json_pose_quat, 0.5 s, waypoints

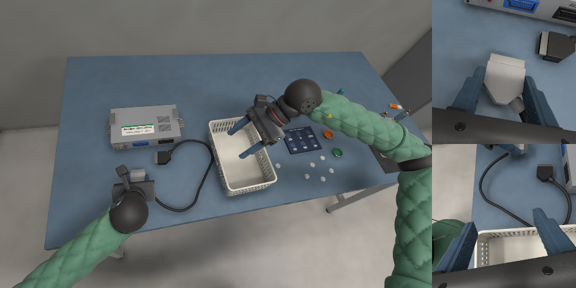R 668 -117 233, 1 67 -74, 100 -1 0, 70. L 733 171 49, 68 -17 -71, -24 -97 0, 46. Camera 420 153 785, 41 -32 -85, -39 -91 15
{"right": {"position": [0.668, -0.117, 0.233], "rotation": [0.252, -0.664, -0.656, -0.255], "gripper": 0.070}, "left": {"position": [0.733, 0.171, 0.049], "rotation": [0.046, 0.919, -0.111, 0.376], "gripper": 0.046}}

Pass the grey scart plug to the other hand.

{"right": {"position": [0.668, -0.118, 0.233]}, "left": {"position": [0.785, 0.072, 0.045], "rotation": [0.035, 0.921, -0.091, 0.377], "gripper": 0.036}}
